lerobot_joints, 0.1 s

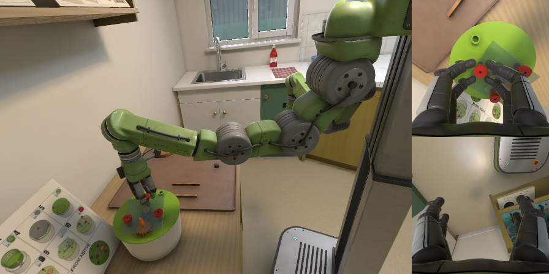R joints 48 -37 47 107 110 160 -28, 251 -384 35, 0 0 -100, 0 100 0, 126, tips 18 -74 147, 18 74 147, -18 74 147, -18 -74 147. L joints 29 34 40 40 117 152 64, 569 470 161, 0 -1 -100, -92 39 0, 15, tips 18 16 146, 18 -16 146, -18 -16 147, -18 16 147. Torso joints 737. Base. Camera 101 813 647, 45 -74 -49, -88 -46 -12
{"right_j1.pos": 47.9, "right_j2.pos": -36.9, "right_j3.pos": 47.2, "right_j4.pos": 106.7, "right_j5.pos": 109.6, "right_j6.pos": 159.8, "right_j7.pos": -28.3, "right_grip.pos": 100, "right_thumb_x.pos": 18.4, "right_thumb_y.pos": -73.9, "right_thumb_z.pos": 146.7, "right_index_x.pos": 18.4, "right_index_y.pos": 73.7, "right_index_z.pos": 146.7, "right_middle_x.pos": -18.4, "right_middle_y.pos": 73.7, "right_middle_z.pos": 146.7, "right_ring_x.pos": -18.4, "right_ring_y.pos": -73.7, "right_ring_z.pos": 146.7, "left_j1.pos": 29.3, "left_j2.pos": 34.0, "left_j3.pos": 39.9, "left_j4.pos": 40.3, "left_j5.pos": 116.5, "left_j6.pos": 152.3, "left_j7.pos": 64.4, "left_grip.pos": 12, "left_thumb_x.pos": 18.2, "left_thumb_y.pos": 15.8, "left_thumb_z.pos": 146.5, "left_index_x.pos": 18.4, "left_index_y.pos": -15.7, "left_index_z.pos": 146.5, "left_middle_x.pos": -18.4, "left_middle_y.pos": -15.8, "left_middle_z.pos": 146.6, "left_ring_x.pos": -18.4, "left_ring_y.pos": 15.6, "left_ring_z.pos": 146.7, "t1.pos": 737.2, "forward.pos": 0.0, "left.pos": 0.0, "turn_left.pos": 0.0}

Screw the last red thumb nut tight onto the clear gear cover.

{"right_j1.pos": 47.9, "right_j2.pos": -37.0, "right_j3.pos": 47.4, "right_j4.pos": 106.6, "right_j5.pos": 109.5, "right_j6.pos": 159.9, "right_j7.pos": -28.4, "right_grip.pos": 100, "right_thumb_x.pos": 18.4, "right_thumb_y.pos": -73.8, "right_thumb_z.pos": 146.7, "right_index_x.pos": 18.4, "right_index_y.pos": 73.6, "right_index_z.pos": 146.7, "right_middle_x.pos": -18.4, "right_middle_y.pos": 73.6, "right_middle_z.pos": 146.7, "right_ring_x.pos": -18.4, "right_ring_y.pos": -73.6, "right_ring_z.pos": 146.7, "left_j1.pos": 29.4, "left_j2.pos": 34.2, "left_j3.pos": 39.1, "left_j4.pos": 41.3, "left_j5.pos": 116.0, "left_j6.pos": 153.1, "left_j7.pos": 93.7, "left_grip.pos": 10, "left_thumb_x.pos": 18.2, "left_thumb_y.pos": 13.8, "left_thumb_z.pos": 146.4, "left_index_x.pos": 18.4, "left_index_y.pos": -13.7, "left_index_z.pos": 146.5, "left_middle_x.pos": -18.4, "left_middle_y.pos": -13.8, "left_middle_z.pos": 146.6, "left_ring_x.pos": -18.4, "left_ring_y.pos": 13.6, "left_ring_z.pos": 146.7, "t1.pos": 736.8, "forward.pos": 0.1, "left.pos": -0.1, "turn_left.pos": 0.0}
